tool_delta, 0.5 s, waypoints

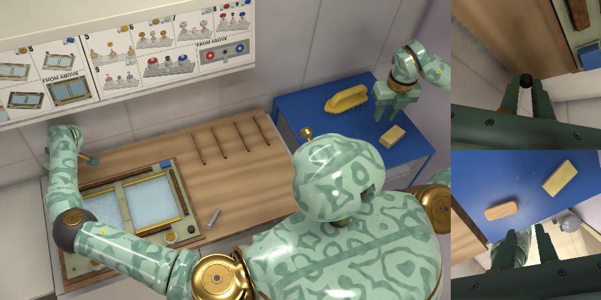R 452 878 764, 0 100 0, 99 0 11, 28. L -476 1027 692, -38 90 23, -42 6 -91, 19. Base. Camera 1938, 1 81 59, 100 -1 0

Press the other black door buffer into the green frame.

R500500500 L545564441480489447481 B500500500
